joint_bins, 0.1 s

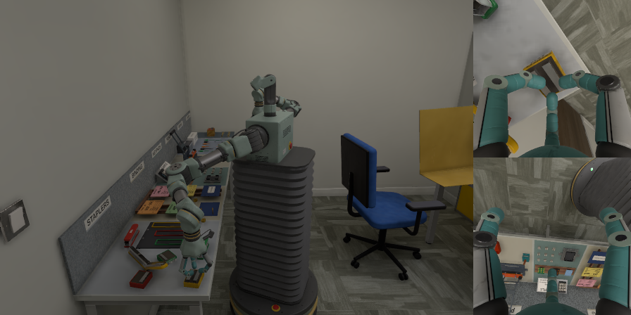R joints 108 93 -74 134 -129 152 73, 241 -422 312, 0 0 -100, 0 100 0, 142, tips 0 -82 147, 71 41 147, -71 41 147. L joints 70 46 112 88 73 100 24, 71 704 43, 0 0 -100, -98 -22 0, 23, tips 0 19 133, 17 -10 132, -17 -10 133. Torso joints 388. Base. Camera -468 1457 799, 40 -85 -33, -91 -42 -3

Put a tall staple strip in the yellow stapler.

128 128 128 128 128 128 128 255 128 128 128 128 128 128 128 128 128 127 128 130 128 129 127 128 41 128 128 128 128 128 128 128 128 128 128 128 128 128
